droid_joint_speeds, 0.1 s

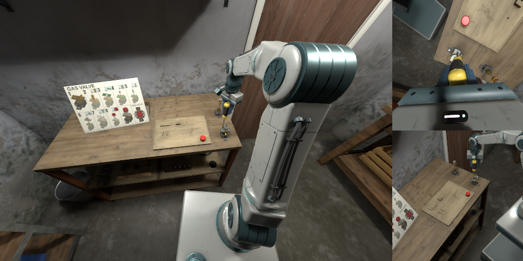R joints 5 20 10 99 -4 62 -125, 549 27 223, 0 0 -100, 74 67 0, 33. Torso joints 523. Camera 1 155 690, 64 5 -77, 7 -100 0

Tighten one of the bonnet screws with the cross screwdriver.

[-0.24, -0.02, -0.33, 0.01, 0.14, -0.01, 1.69, 0.79, 0.000]
